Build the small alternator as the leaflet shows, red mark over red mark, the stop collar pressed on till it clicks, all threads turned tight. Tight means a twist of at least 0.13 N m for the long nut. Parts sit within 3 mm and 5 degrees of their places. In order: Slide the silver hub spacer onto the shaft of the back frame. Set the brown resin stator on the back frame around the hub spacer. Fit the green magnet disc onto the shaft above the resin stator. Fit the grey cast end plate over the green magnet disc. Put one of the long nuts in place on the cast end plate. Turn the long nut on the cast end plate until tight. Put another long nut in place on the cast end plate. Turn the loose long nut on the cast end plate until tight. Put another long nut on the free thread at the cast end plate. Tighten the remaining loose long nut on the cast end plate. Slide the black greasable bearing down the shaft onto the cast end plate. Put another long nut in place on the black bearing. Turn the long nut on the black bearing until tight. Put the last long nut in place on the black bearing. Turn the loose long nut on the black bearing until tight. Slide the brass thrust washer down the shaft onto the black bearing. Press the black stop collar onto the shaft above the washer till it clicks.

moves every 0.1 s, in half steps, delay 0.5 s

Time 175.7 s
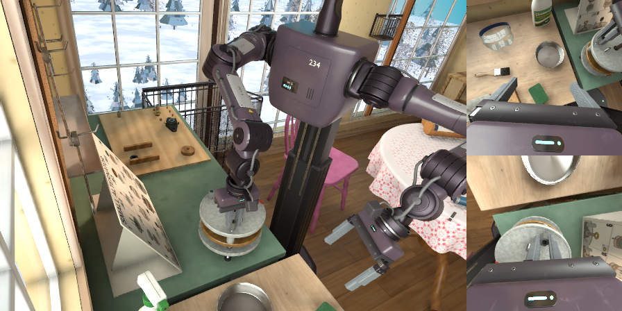C535 R519672410500600500405500470016e502581479 L575646364444583492487500599110e671584417

R499498502499616502500e509500495
R497498503499616502500e511504493
R497498503500614500500e512504495 Le495494496
R497498503500614500500e511498496
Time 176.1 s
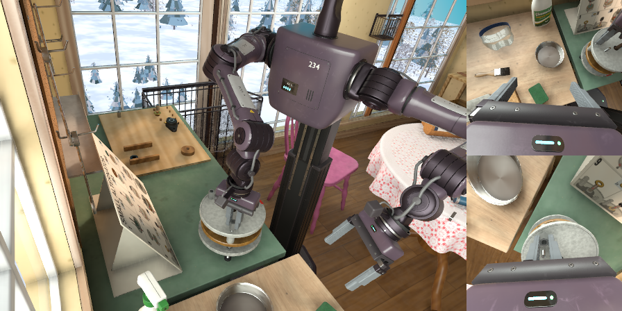C535 R520672410500600500416500554016e502581479 L575647364444583492487500599110e671586417

R497498503502614501500e509502492
R497498503500616500500e507506495
R497498503500616500500e508504496 Le495494496
R499498504502614501500e511500493
